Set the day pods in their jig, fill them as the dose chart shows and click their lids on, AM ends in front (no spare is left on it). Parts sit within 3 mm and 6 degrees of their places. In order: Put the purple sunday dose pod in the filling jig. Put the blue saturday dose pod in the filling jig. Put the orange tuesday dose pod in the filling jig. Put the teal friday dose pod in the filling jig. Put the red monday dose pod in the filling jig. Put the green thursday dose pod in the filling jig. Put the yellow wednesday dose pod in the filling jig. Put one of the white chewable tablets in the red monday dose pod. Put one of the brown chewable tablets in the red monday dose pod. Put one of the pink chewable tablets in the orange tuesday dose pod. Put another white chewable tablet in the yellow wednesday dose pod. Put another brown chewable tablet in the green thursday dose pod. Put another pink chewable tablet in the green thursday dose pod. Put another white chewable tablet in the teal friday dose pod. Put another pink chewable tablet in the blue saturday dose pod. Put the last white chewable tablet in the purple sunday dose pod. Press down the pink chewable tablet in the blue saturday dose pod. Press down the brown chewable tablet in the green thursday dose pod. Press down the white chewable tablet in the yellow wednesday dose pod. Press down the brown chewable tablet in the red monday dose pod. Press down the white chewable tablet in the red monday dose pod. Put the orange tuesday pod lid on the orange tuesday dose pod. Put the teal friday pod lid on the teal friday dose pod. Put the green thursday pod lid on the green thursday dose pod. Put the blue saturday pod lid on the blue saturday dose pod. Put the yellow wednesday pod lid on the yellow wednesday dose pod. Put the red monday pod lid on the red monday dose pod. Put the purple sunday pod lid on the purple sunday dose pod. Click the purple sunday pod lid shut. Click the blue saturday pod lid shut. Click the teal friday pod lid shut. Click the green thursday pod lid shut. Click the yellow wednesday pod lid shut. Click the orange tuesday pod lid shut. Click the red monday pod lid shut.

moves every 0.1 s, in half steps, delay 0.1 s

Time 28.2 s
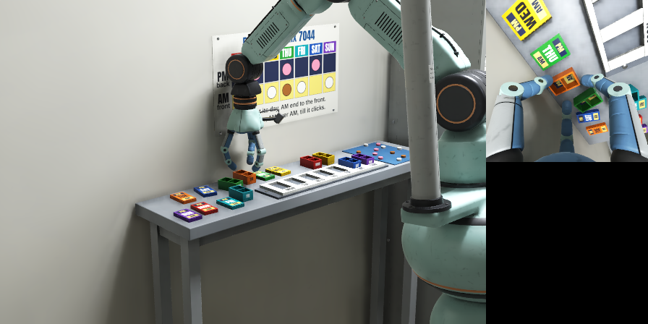C516 R500628693500600500470500405051t500466647i529517647m471516647e557511655

hold
hold
hold
R504506500
R506512500500502500500
R504522498
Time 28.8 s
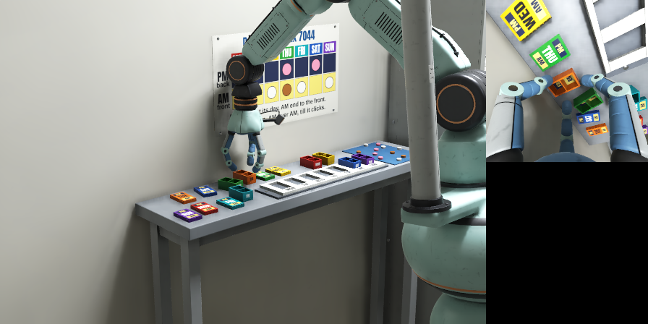C516 R501629693500600500469500405051t500466647i529517647m471516647e557512655

R500530500
R500526500
R500516500
R500508500
hold
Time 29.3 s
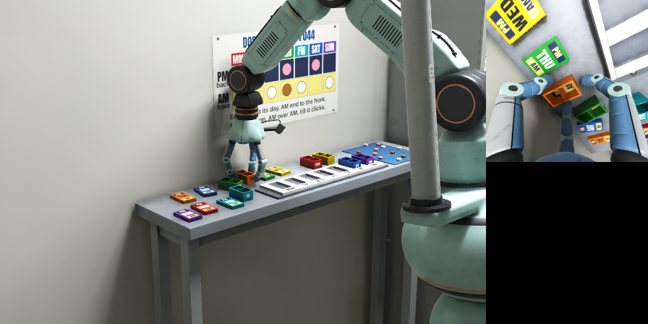C516 R501635693500600500469500405051t500466647i529517647m471516647e555515656

hold
Rt500505500i495497500m505497500
hold
Rt500505500i495497500m505497500
Rt500505500i495497500m506497500
Rt500505500i495497500m506497500
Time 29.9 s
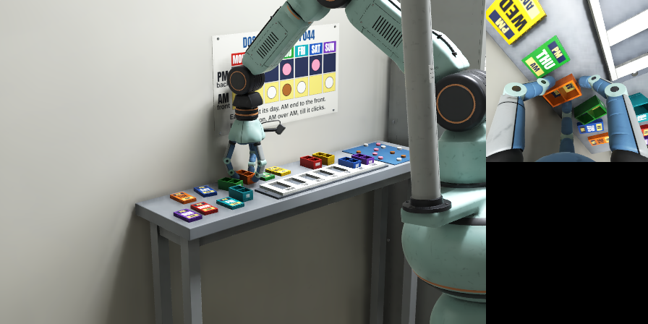C516 R501635693500600500469500405040t500471647i524514647m476514647e555515656

Rt500505500i495497500
Rt500501500i498499499m503498499
Rt500505498i493496497m508495496
Rt500510496i488493494m513492493
Rt500512495i485491493m515491492
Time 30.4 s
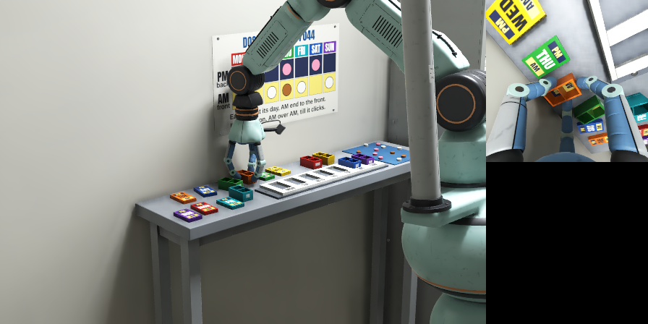C516 R501635693500600500469500405034t500474647i521512647m480512647e555515656

R500498500t500512495
R500484500i487493494m513491494
R502468500
R506456498
R516450495
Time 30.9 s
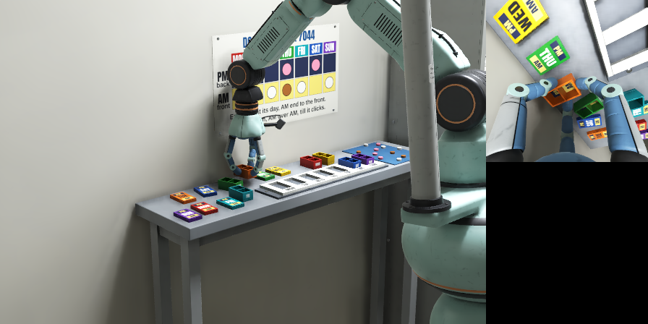C516 R502629693500600500469500405032t500475646i520512646m480513647e557511655

R535466486
R558486478498502500500m513490493
R580496471498504500500
R592498468500504500500
R592500466
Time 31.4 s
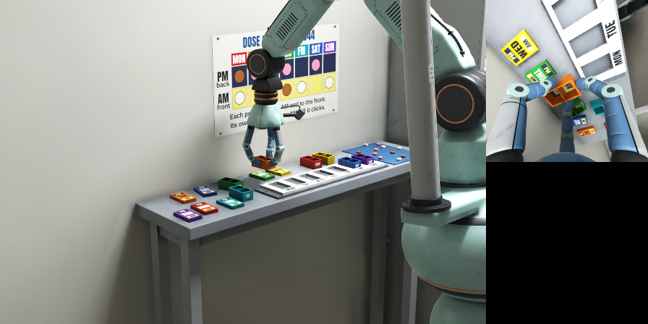C516 R519624686499600500467500406032t500475646i520512646m480512647e568500650

R582502469500502498500
R562510478m512489493
R539520487498502498500
R518524493
R506520498
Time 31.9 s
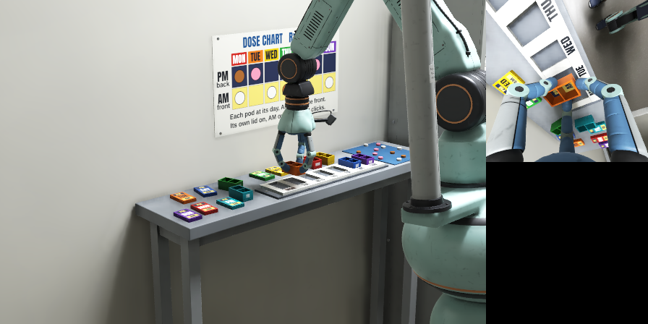C516 R533627681500600500465500406032t500474646i520512646m479512646e574495648

R502512500i489492495
R500504500
hold
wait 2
R500502500
R498506500
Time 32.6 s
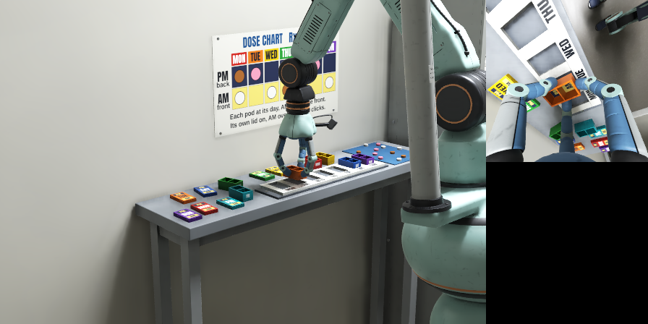C516 R533629681500600500465500406032t500474646i520511646m479511646e573496649

R498512500
R500516500
R500516500
R500512500
hold
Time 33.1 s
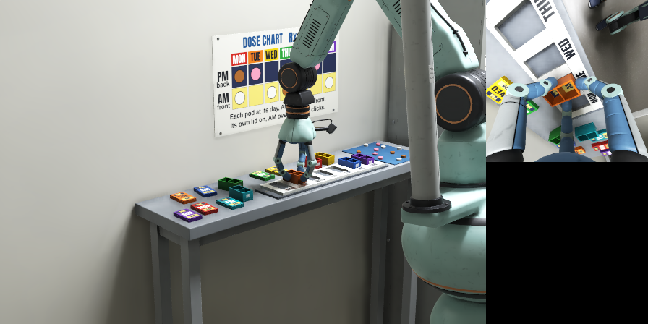C516 R533633681500600499465500406032t500474646i520511646m479511646e571498651

hold
hold
Rt500506498i495496498m506494498
Rt500499500i499500500m501500500
Rt500498500i502501500m498501500
Rt500497500i503502500m497502500
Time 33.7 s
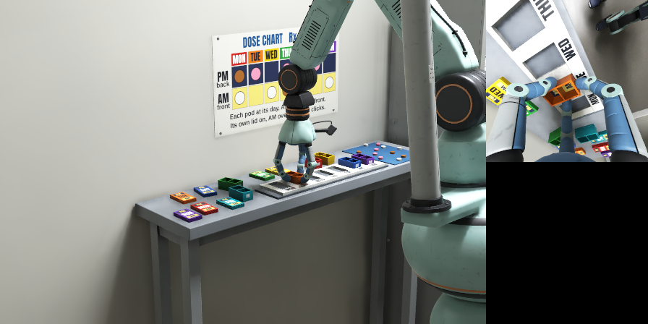C516 R533633681500600500465500406035t500472647i521512646m478512647e571498651

hold
hold
Rt500501500i502501500m498501500
Rt500501500i502501500
R500494500
R500480500
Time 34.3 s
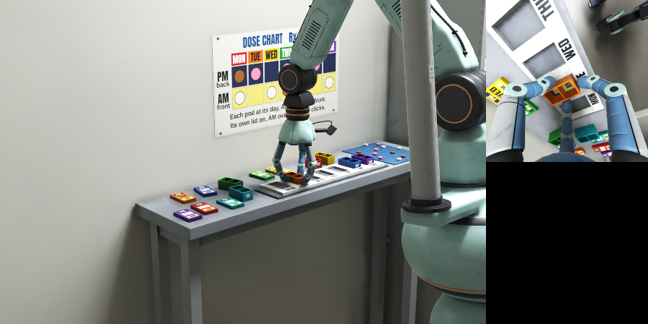C516 R533632681500600500465500406041t500471647i524514646m475514647e571498651

R496470496t500495500i505503500m496503500
R487464489
R469470480
R452486469
R435498458500500500500
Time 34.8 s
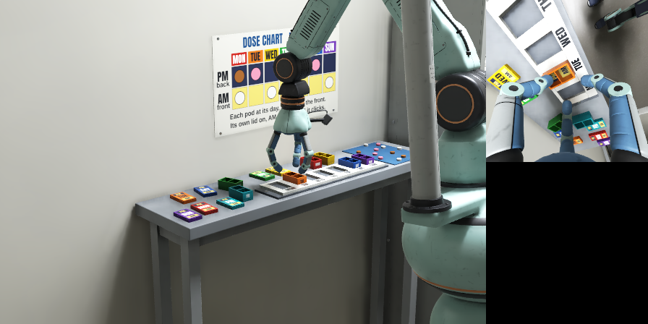C516 R527625677500600500465500406051t500466647i529517646m471517647e572495646

R421502451
R415500446
R417500446500502502500
R425502451
R439506460
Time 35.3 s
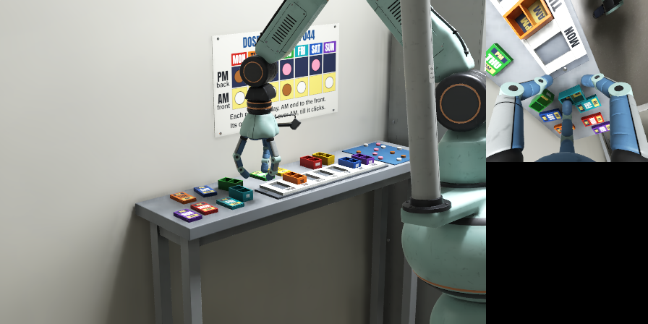C516 R505625663500600500464500407052t500466647i529517646m471517647e561500641

R458508471
R475512482
R488512493
hold
hold
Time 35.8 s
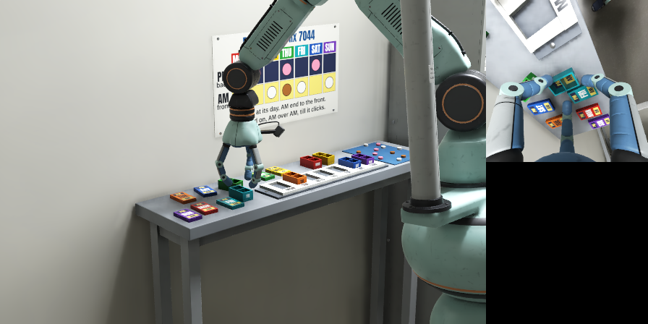C516 R499628659500600500464500407052t500466647i529517646m471517647e556503640

hold
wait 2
R502506498500502500500
R502514498500506500500
R502524498
R500528500
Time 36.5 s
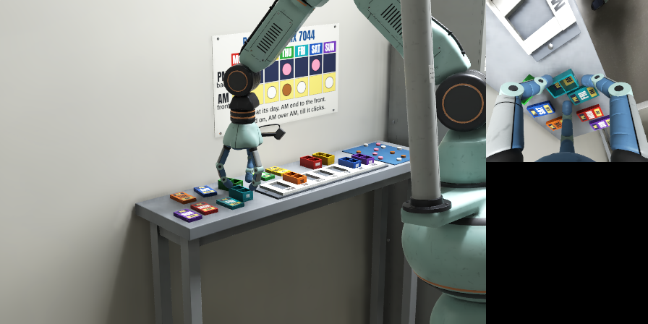C516 R499631659500600500462500408052t500466647i529517646m471517647e555504640

R500526500
R500516500
R500508500
hold
hold
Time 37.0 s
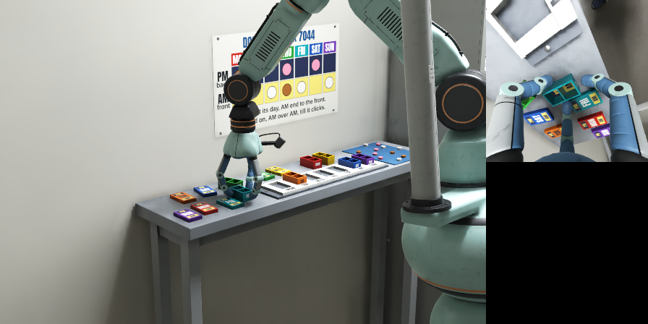C516 R499635659500600500462500408052t500466647i529517646m471517647e553507641

Rt500505500i496498500m505497500
hold
Rt500505500
Rt500505500i496498500m505497500
Rt500505500i496498500m505497500
Rt500505500i496498500m505497500
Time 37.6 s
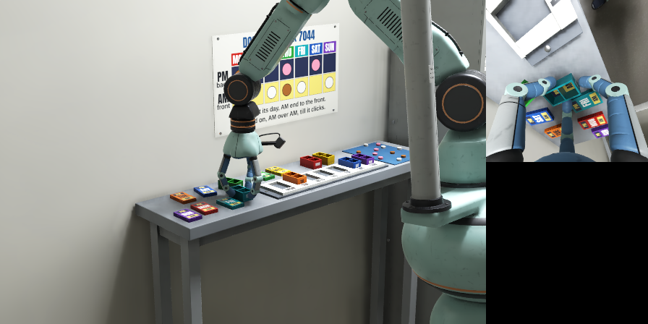C516 R499634659500600500462500408038t500473647i524514646m477514647e553507641

Rt500500499i496498500m501499499
Rt500500499i496498500
Rt500502499i500499500m502498499
Rt500507498i496498498m508495497
Rt500511497i492495496m513492495
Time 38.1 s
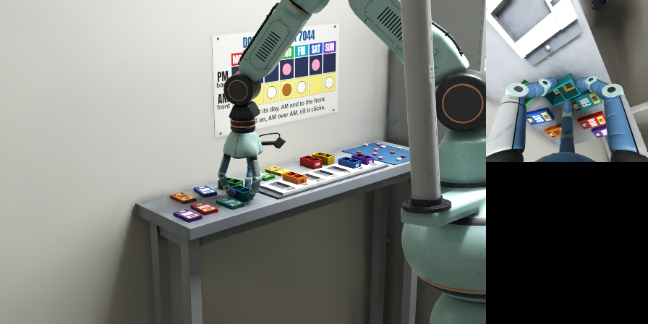C516 R499634659500600500462500408036t500474647i522512647m478513647e553507641

Ri491495496
R500498500t500509497
R500486500
R502472500m510492495
R506456504
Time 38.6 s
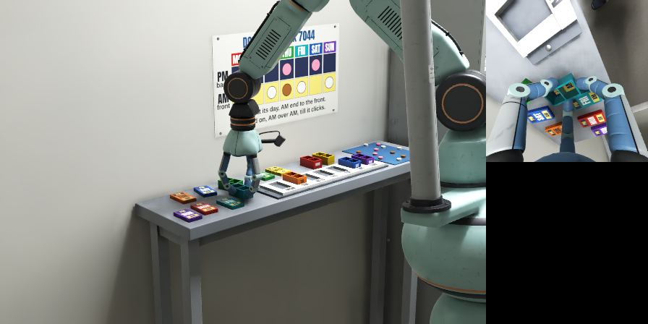C516 R499632659500600500462500408033t500476646i521512646m479514647e555505640

R513450511
R529466522
R548486535
R565496550500498498500
R578498559
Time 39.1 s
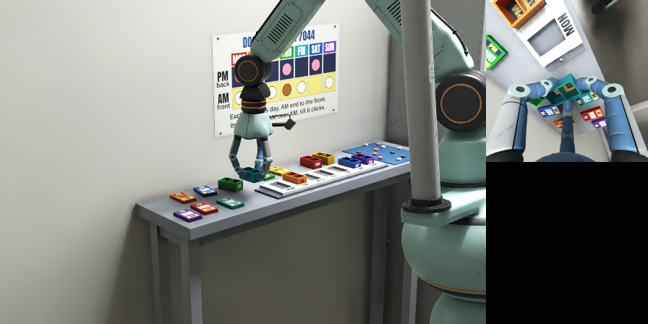C516 R509624666500600500463500407033t500476646i521512646m480513647e564499642

R584500564m510491496
R584500562
R586500564t500509497i490495496m511490495
R584500564500498500500i491496496m511490495
R586500564t500510496i490495496m512490494
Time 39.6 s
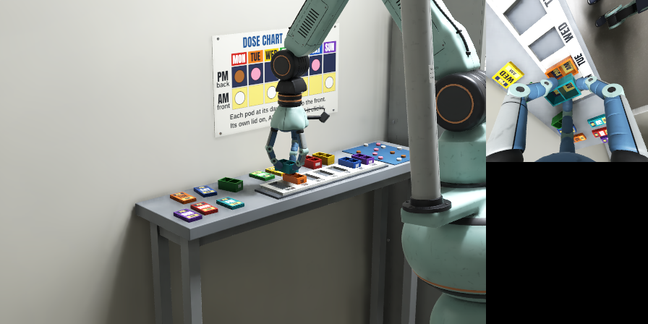C516 R532624683499600499463499407033t500475647i520512646m479513647e575495648

R586500564502498498500t500511496i489494495m514489493
R586500564t500512495
R586500562
R578500557
R569502551
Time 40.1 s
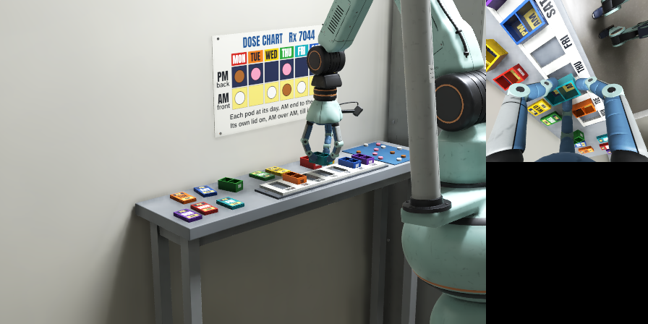C516 R555624700499600500464500407032t500476646i520512645m479513647e585494654

R550512535
R531522522500498498500
R513522511t500508497i493496497m510491495
R504520504
R500512500
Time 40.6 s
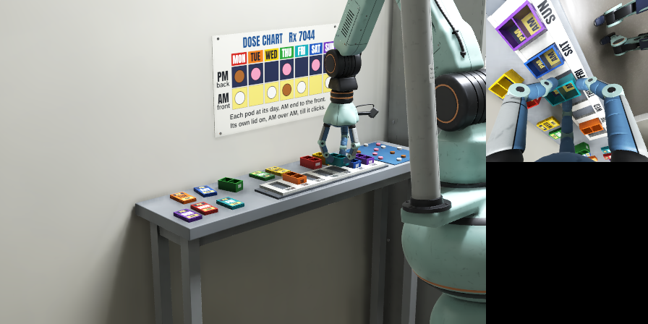C516 R563629705500600500465500406033t500475646i520512646m479513647e586496660

hold
hold
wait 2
R500502502
R498506502
R498510502i494495497
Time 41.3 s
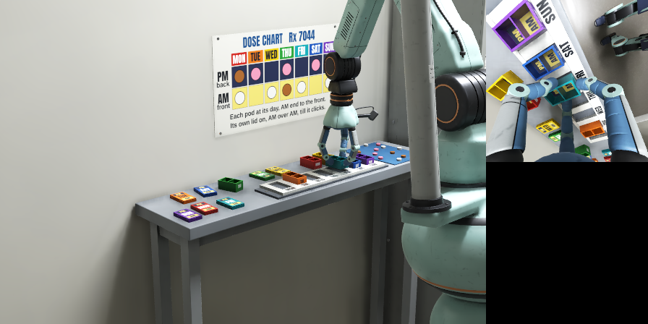C516 R563630706500600500465500406033t500475646i520512646m479512647e585497660

R500512500
R500512500
R500510500
hold
hold
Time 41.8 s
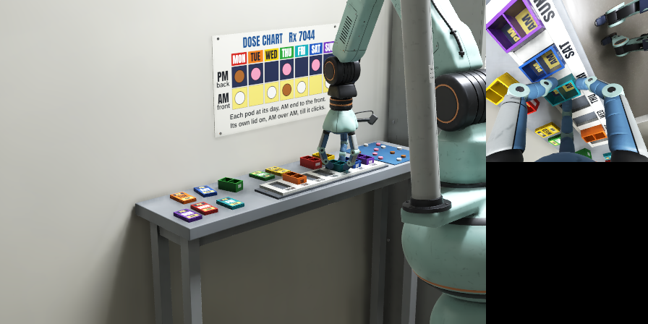C516 R563632706500600500465500406033t500475646i520511646m479512647e585498662

hold
Rt500505499i497498499m505496498
Rt500501500i499500500m501500500
Rt500498500i502501500m498501500
Rt500497500i503502500m497502500
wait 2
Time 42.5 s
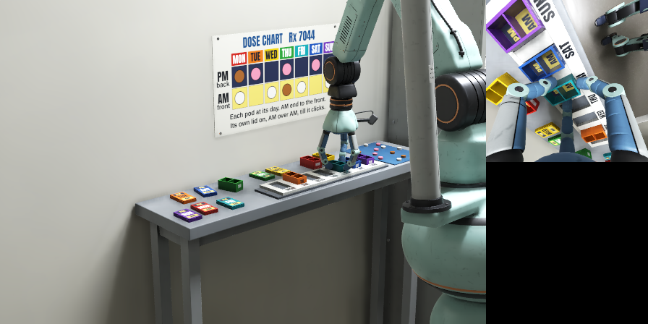C516 R563632706500600500465500406038t500472647i522513646m477514647e585498662

Rm498501499
Ri501501501
R500492500i501501501m499500500
R500476500
R493466508i501500500
R483468521500502500500i501500500
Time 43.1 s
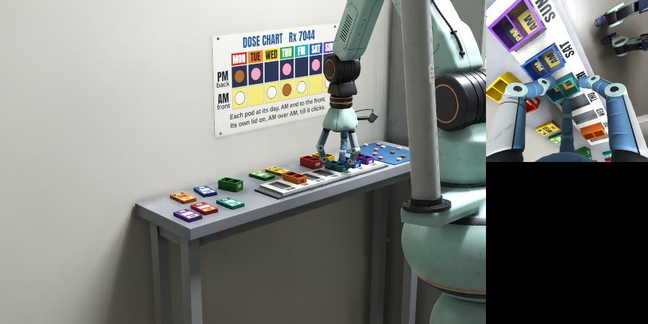C516 R563629706500600500465500406042t500471647i525514647m474515647e586496659

R467478540500504500500
R450492559500506500500
R443500566500506500500
R448504561500506500500
R461508546
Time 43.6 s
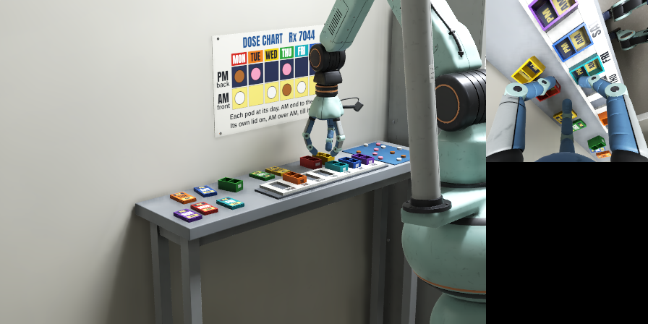C516 R552625719500600500461500408042t500471647i525514647m475515647e581503666

R476514526502502500500
R489512513
R498506504
hold
hold
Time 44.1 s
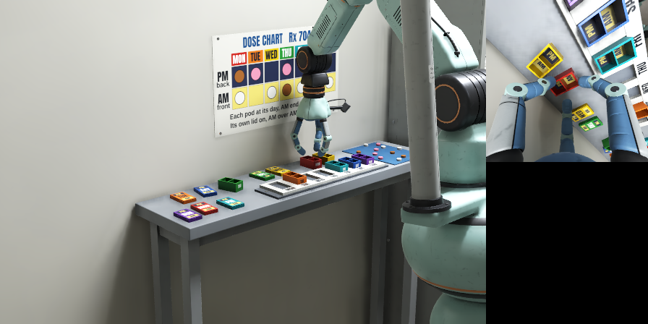C516 R547628725501600500460500408042t500471647i525514647m475515647e579507669

hold
hold
R500506500500498502500
R500514500500496502500
R500524500
R500528500
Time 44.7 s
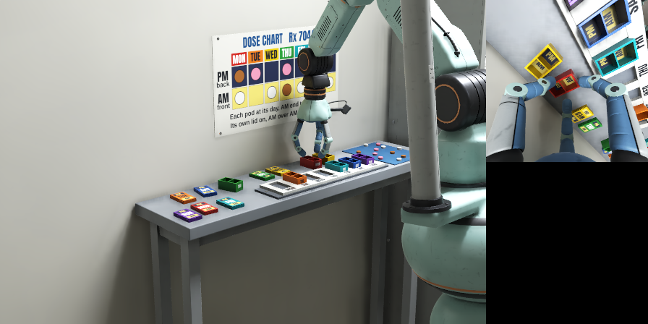C516 R547630725500600500461500408042t500471647i525514647m475515647e578508670

R500524500
R500518500
hold
hold
Rt500506500i495498500m505497500
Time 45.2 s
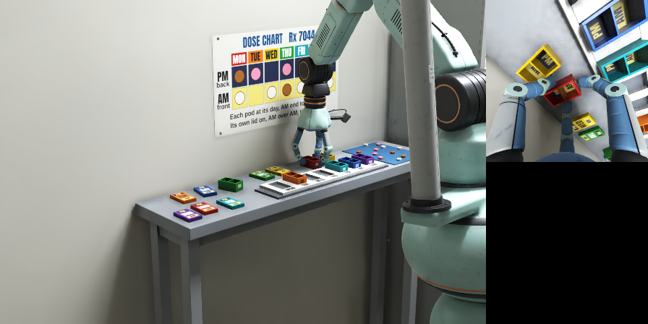C516 R547635725500600500461500408042t500471647i525514647m475515647e577510671

hold
Rt500506500i495498500m505497500
Rt500501499i495497500m501499499
Rt500505498i495497498m506496497
Rt500510496i490494495m512492494
R500498500t500512496i489493495m514491494
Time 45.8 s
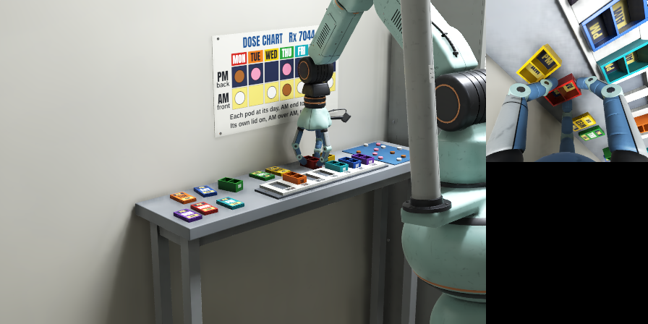C516 R547634725500600500461500408034t500475647i520512647m477514647e577510671

R500486500t500510496i492495496m511493495
R498470498m510493496
R496456494m510492496
R493450486
R486464465
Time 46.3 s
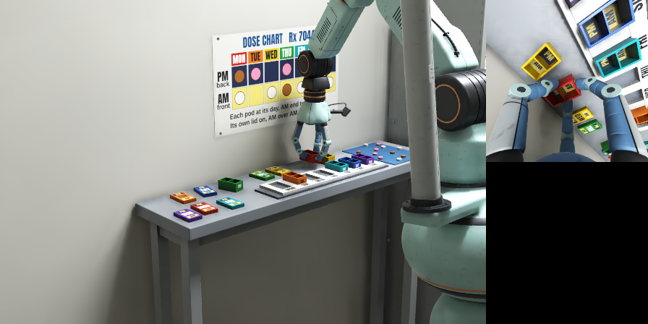C516 R547627724499600501461500408032t500476647i520512646m478514647e579505667

R476486446498498500500
R465496426
R458500409
R454500401500498500500
R456500403m510490495
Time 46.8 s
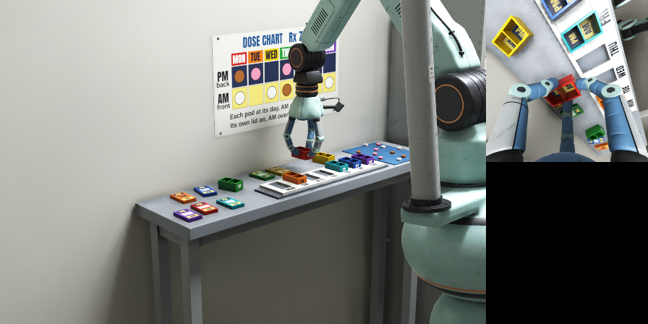C516 R538624705500600500462500407032t500476647i520512646m478514647e576499656

R456500401498498500500m510491496
R456500403498498500500t500510496i491494496m511490495
R460500409t500511496i490494495m513490494
R463502421498498502500t500512495i489493494m514489493
R474512444i489493495
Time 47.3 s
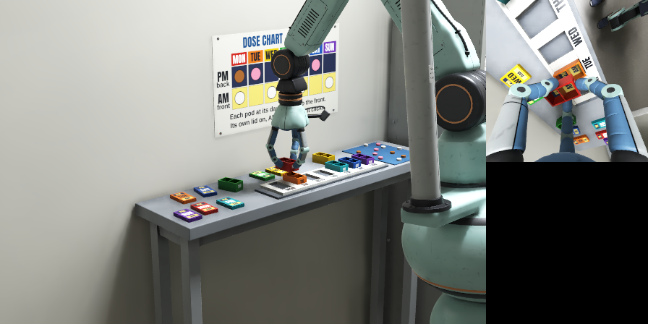C516 R527624680500600501464501407032t500476647i519512646m478513647e572495646

R484522463
R493522484t500511496i492494496m512490494
R498520494t500509497i494496498m510491496
R500512500
hold
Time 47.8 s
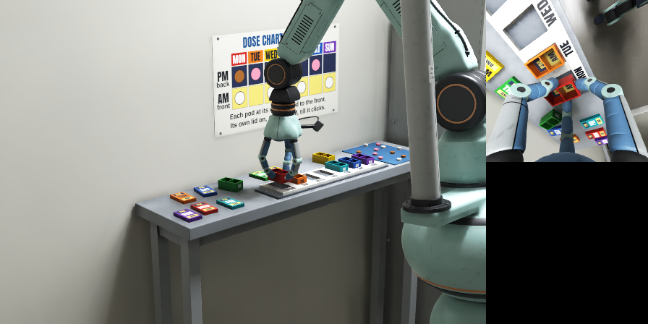C516 R523629673500600500464500407032t500476647i519512646m478513647e568497646

Ri493495497
hold
hold
R500502500500498500500t500510496m510490495
R500506502500496500500i492495496
R500512502m511490494
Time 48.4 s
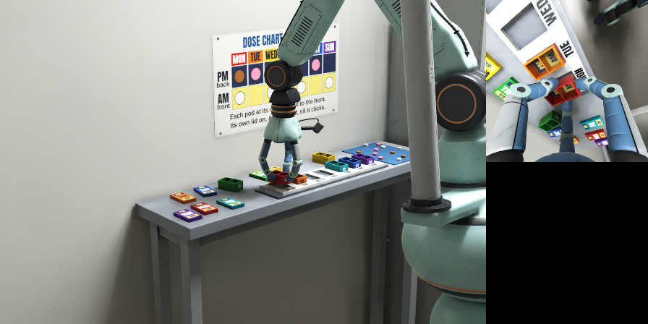C516 R523630673499600500466499406032t500476647i520512646m478513647e568498646

R500514500t500511496
R500512500
R500510500
hold
hold
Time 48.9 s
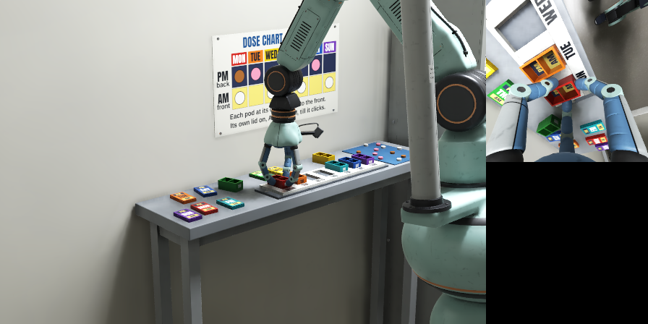C516 R523632673499600500466499406032t500476647i519512646m478513647e566499647

hold
Rt500506498i496497499m506495498
Rt500499500i499500500m501500500
Rt500498500i502501500m498501500
Rt500496500i504502500m496502500
Rt500497500
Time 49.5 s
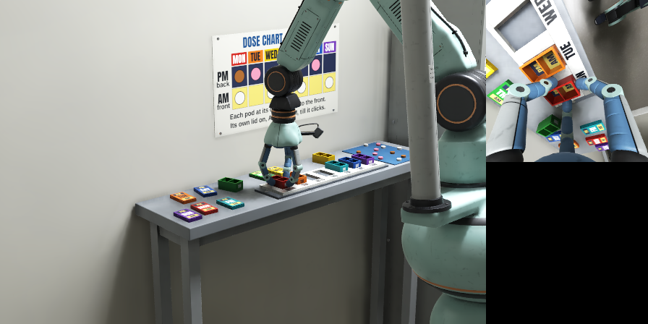C516 R523632673499600500466499406037t500473647i521513646m476514647e566499647

hold
Rt500498500m500500499
Ri501501500
R500494500i501501500
R500480500
R494470500500498500500t500496499i505502500m496502500
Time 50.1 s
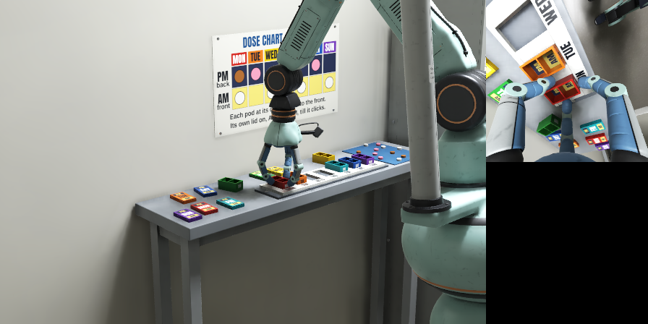C516 R523631673499600500466499406042t500470647i524514646m475515646e568498646

R480466503500496500500
R460474505500490498500i504502500
R439488510500484498500t500499500
R421498511500482500500
R409500512502480500500
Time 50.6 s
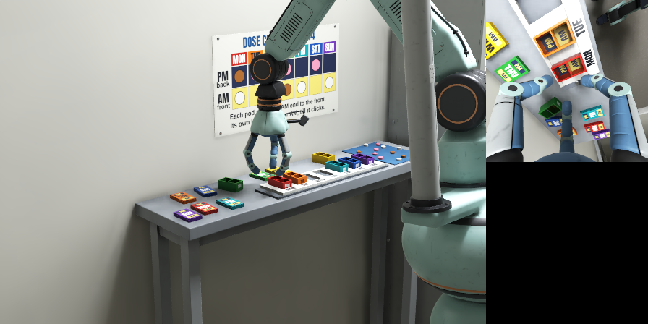C516 R511625675500600500476500403051t500467646i529517646m471517646e563501646

R413502512502480500500
R427506511500482500500
R447510507500486502500
R470514504
R488512501500498500500
